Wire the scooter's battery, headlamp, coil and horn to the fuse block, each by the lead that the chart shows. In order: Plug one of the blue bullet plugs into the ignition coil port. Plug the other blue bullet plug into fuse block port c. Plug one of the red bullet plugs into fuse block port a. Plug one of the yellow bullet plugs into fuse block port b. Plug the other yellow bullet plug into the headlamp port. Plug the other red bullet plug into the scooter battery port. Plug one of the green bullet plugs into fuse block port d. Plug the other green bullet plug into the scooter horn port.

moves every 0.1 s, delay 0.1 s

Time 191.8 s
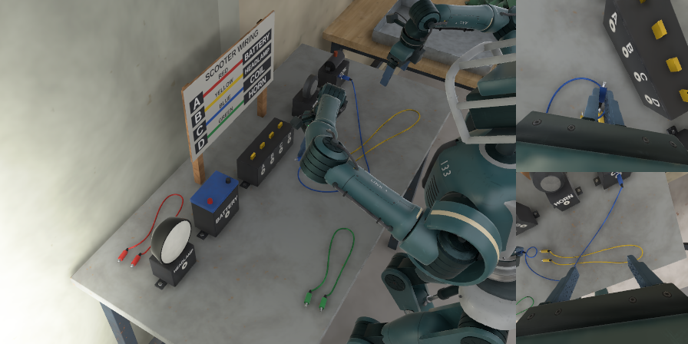C546 R595727563485598515568500573088e673694575 L529766521469595493480500598011e532698453

L498502505500519500500
L499502505500519499500
L498502504500519500500
L498502504500519500500
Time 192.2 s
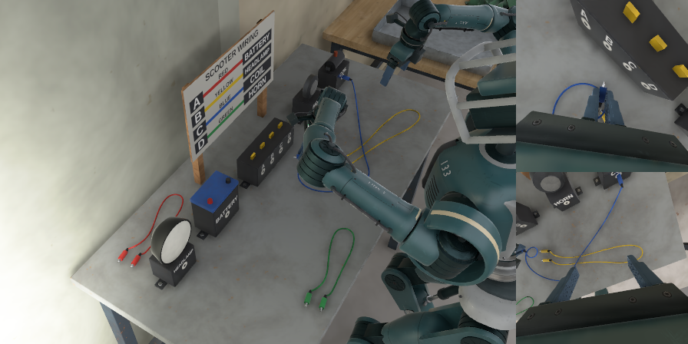C546 R595727563485598515568500573088e673694575 L528767524469595503509500600011e530699450

L497502505500519500500
L497502505500519500500e496499493
L498502504500518500500
L497501503500517500500
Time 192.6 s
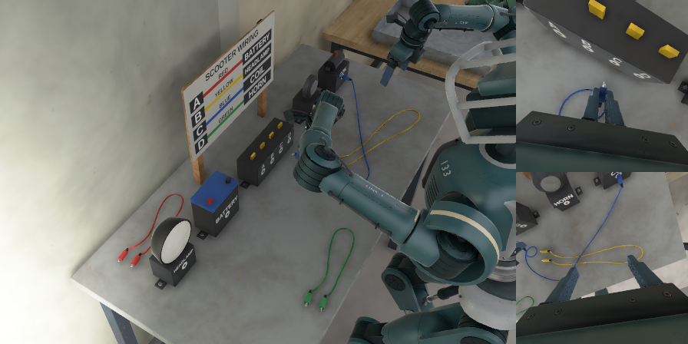C546 R595727563485598515568500573088e673693575 L527768526471595511538500593011e528699447

L496502503500514500500
L494503505500509500500
L493503505
L496502503
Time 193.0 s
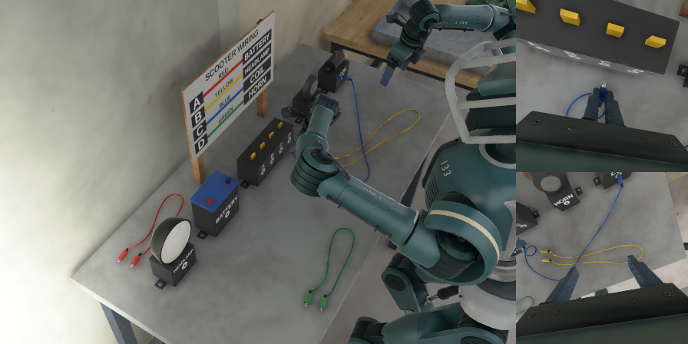C546 R595727563485598515568500573088e673694575 L525769527473595516554501584011e527701446

hold
hold
L494499499501500500500
L489498498
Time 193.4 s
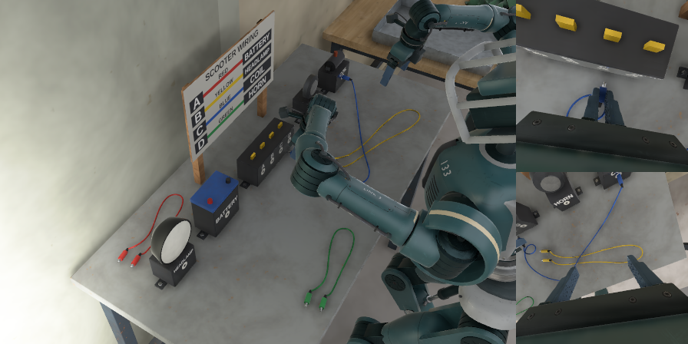C546 R595727563485598515568500573088e673694575 L524769528473595516554500584011e527701446

L489499500
L492499503
L495500504
L495500503
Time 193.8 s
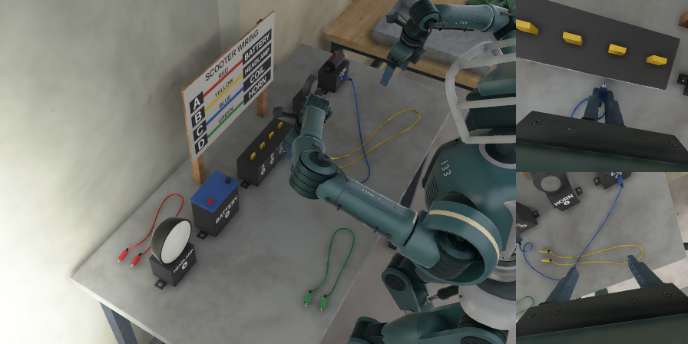C546 R595727563485598515568500573088e673694575 L520769528474595517554500584011e526702446

L495500503
L494500504
L493500505
L491500506
